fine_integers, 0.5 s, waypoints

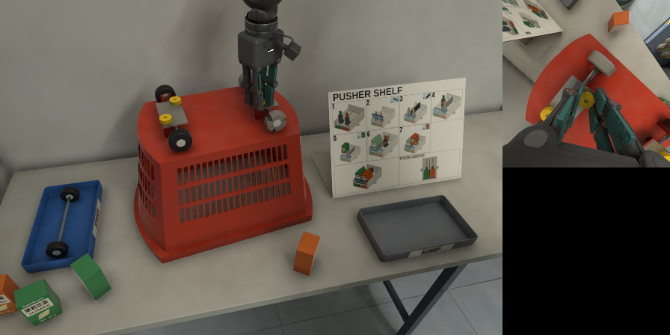R 905 -139 336, 1 0 -100, 10 99 0, 22. Base. Camera 473 375 746, 48 -55 -68, -75 -67 1
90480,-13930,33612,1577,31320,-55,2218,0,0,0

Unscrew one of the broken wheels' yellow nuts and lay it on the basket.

90518,-14001,33687,-15631,27195,-53,1665,-1,0,0
